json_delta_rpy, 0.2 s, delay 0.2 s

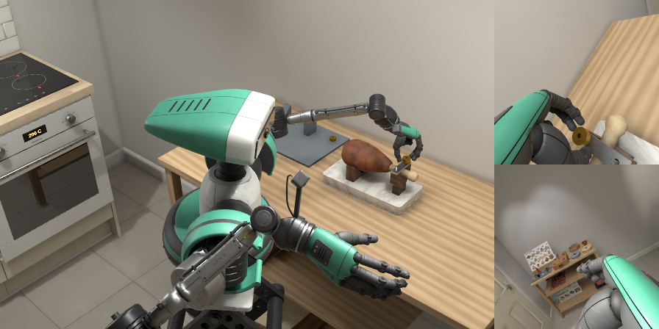R 347 -399 534, 88 28 -38, 34 -94 8, 96, tips 15 -12 123, 21 106 124, 4 106 125, -13 107 122, -28 104 102. L 521 485 157, 0 0 -100, -95 -32 0, 30, tips 15 -24 124, 24 -69 125, 6 -69 125, -9 -40 64, -21 -39 57. Base. Camera 213 -1267 1325, -10 82 -56, 100 7 -6

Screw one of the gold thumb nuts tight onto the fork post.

{"left": {"position": {"x": -0.5, "y": 0.6, "z": -1.9}, "rotation": {"roll": 0.0, "pitch": 0.2, "yaw": 20.3}, "grip": 0.32}}
